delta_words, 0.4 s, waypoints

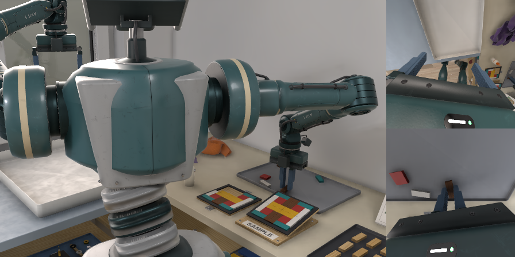R 311 584 1250, 0 100 0, 78 0 -62, 16. L -403 236 1269, 0 100 0, 95 0 31, 110. Base. Camera 611, 0 30 95, 100 -1 0

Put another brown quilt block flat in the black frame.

R left 73 up 22 near 16 cw 5 close 3 L right 0 B500500500
